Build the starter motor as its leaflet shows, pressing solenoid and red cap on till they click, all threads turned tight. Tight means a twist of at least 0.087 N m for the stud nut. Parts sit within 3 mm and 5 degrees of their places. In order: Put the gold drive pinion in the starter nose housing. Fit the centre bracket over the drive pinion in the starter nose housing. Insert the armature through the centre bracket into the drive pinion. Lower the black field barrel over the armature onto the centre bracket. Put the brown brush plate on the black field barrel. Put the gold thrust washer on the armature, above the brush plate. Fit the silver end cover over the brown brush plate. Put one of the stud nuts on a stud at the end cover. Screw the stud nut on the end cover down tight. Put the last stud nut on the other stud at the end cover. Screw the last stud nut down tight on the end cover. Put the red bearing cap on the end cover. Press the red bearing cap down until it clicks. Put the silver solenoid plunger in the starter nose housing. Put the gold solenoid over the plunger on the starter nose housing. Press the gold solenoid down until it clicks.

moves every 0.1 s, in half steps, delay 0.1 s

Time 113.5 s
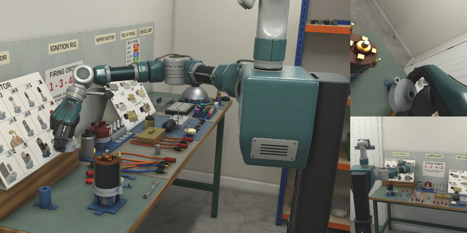C516 R420614557477597503491501400069t515502624i524586626m506586625r490543556l478542551e509561607

R599480459500496500500e557486541
R599482459498494499500e555488533
R598486460e552494531
R587488465498496499500e547494523
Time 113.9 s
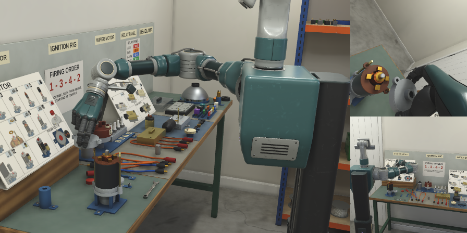C516 R440610549477597502494501400069t515502624i524586626m506586625r490543556l478542551e522558615

R561502474500496500500
R535518485
R513516492
hold
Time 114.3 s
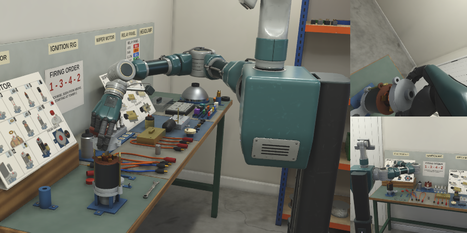C516 R452611545477597501496501400069t515502624i524586626m507586625r490543556l478542551e526558618

hold
hold
R503500502
R504502505
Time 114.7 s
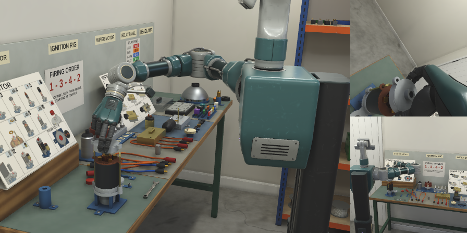C516 R452612545477597501496500400069t515502624i524586626m507586625r490543556l478542551e526558618

R502500504
hold
R501498498501500498500t500526498i498488499m500488498
hold
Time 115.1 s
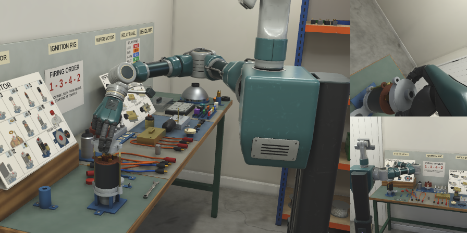C516 R452612546478597501496501400069t515502624i523586625m507586625r490543556l478542551e527558618

R502498497500500500500
R502500497
R503504499
R503508499
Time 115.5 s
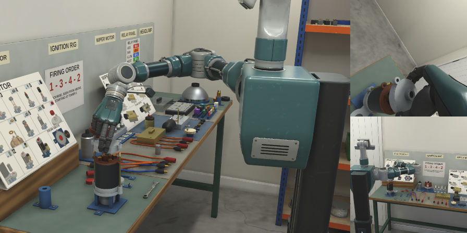C516 R452612546478598501497500400069t515502624i523586625m507586625r490543556l478542551e527559618

R503510499
R503510499
R501510498
R502510497
